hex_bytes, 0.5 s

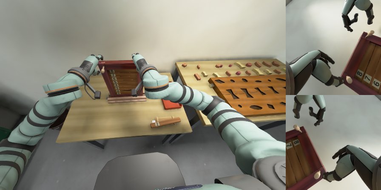R -19 269 383, -8 65 76, -41 -71 57, 33, tips 12 8 104, 13 70 105, 5 37 62. L -191 268 368, -5 65 76, -31 71 -63, 32, tips 13 -9 104, 13 -70 105, 5 -37 62. Base. Camera 1345, 1 80 60, 100 -2 0

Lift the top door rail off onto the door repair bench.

8308CF8D6B56A23A3A97980080080080080080080080080083572B8D24C2A315D0999800800800800800800800800800800800800
